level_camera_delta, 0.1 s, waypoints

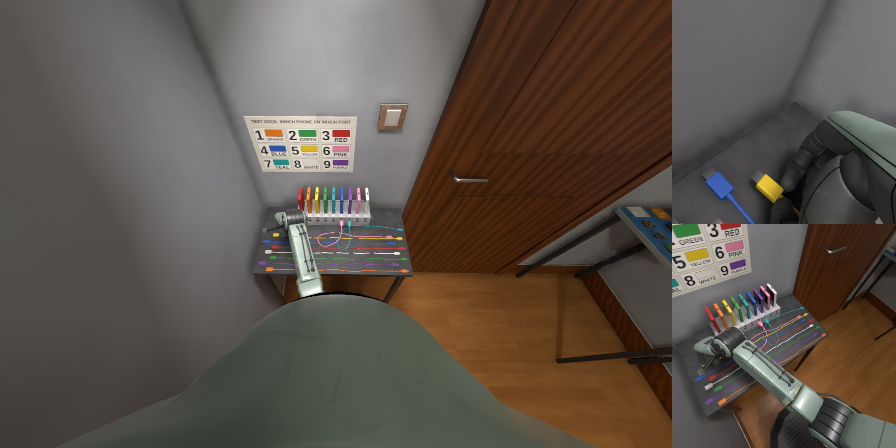R -249 853 542, -22 97 -14, -29 7 95, 1, tips 22 40 129, 24 69 131, 8 53 82, -14 50 73. Base. Camera 1644, 0 82 58, 100 0 0

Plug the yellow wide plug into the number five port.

R500514508500502499499t500502499i500498499m500500500r500500500 B501500500
